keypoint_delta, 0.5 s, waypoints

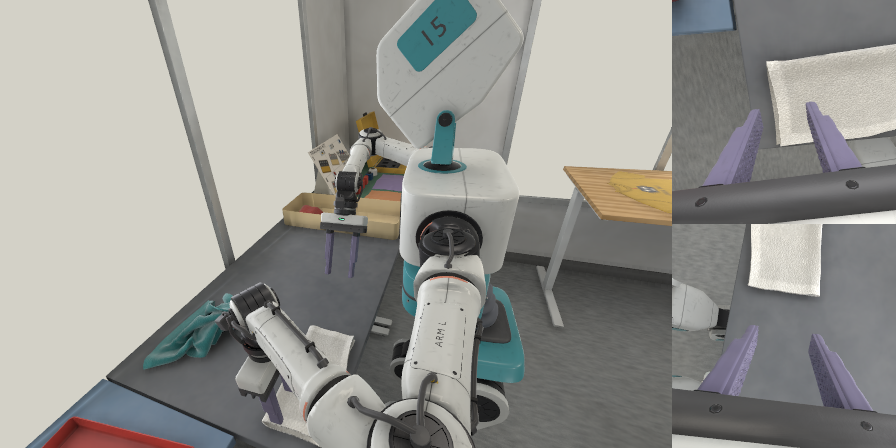R -23 540 711, -14 88 -45, -94 3 35, 59. L -140 587 364, 2 100 4, 30 -5 95, 51. Base. Camera 676, -3 47 88, 100 6 0

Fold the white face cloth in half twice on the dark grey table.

R500500500 L515572489495497490511500540 B500500500
